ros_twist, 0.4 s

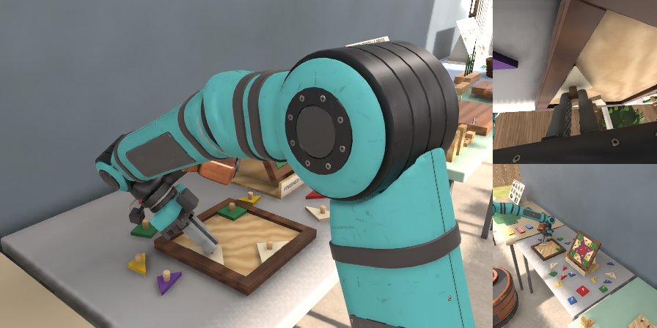R 394 -530 43, -68 3 -73, -5 -100 0, 11. Base. Camera 284 209 526, 5 -92 -39, -100 -6 1

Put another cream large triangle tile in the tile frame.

twist: {linear: {x: -0.001, y: 0.001, z: 0.002}, angular: {x: 0.00, y: 0.00, z: 0.00}}
gripper: {position: 0.022}
cmd_vel: {linear: {x: 0.000, y: 0.000}, angular: {z: 0.000}}
